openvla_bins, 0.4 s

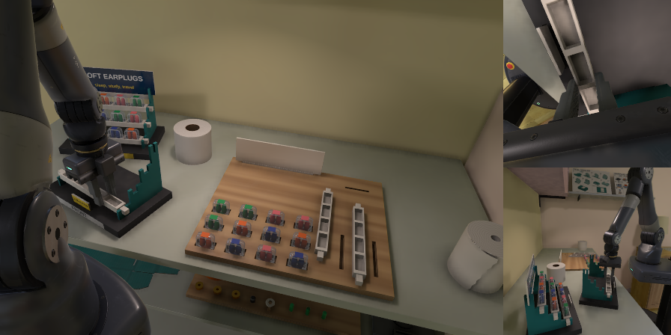R -331 64 786, -1 83 55, 53 -46 71, 24. Base. Camera 1320, 5 -81 -58

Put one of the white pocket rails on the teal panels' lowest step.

128 129 129 126 129 125 49 128 128 128
